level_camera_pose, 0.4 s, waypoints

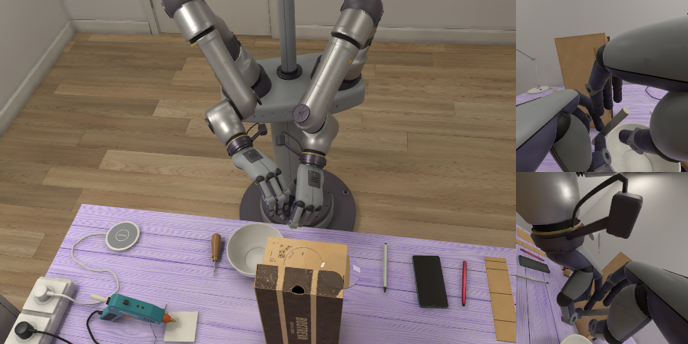R -40 912 661, 21 83 -52, 51 -55 -66, 32, tips 17 27 137, 25 75 138, 5 76 138, -14 76 134. L -22 961 644, -50 81 -29, -21 21 95, 0, tips 17 -39 114, 24 -61 114, 5 -33 88, -11 -28 78. Camera 1095, -7 76 64, 100 9 0
R490728415521583448551445434032t500500500i500500500m500500500r500500500 L494740411450581471479521595000t500500500i500500500m500500500r500500500

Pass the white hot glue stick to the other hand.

R490728415521583448551445434022t500505500i500495500m500495500r501494500 Lt500498498i500502499
